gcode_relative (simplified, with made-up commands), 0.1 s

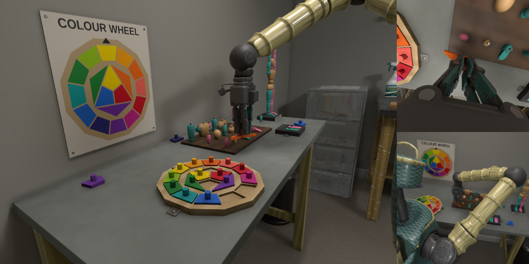R 618 19 86, 0 -1 -100, 29 -96 1, 8. Base. Camera 62 571 297, 80 -53 -27, -56 -83 -4

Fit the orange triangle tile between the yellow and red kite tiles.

G91 G1 X-9.0 Y20.9 Z-0.3 A0.2 B-0.3 C-2.8 S0.0
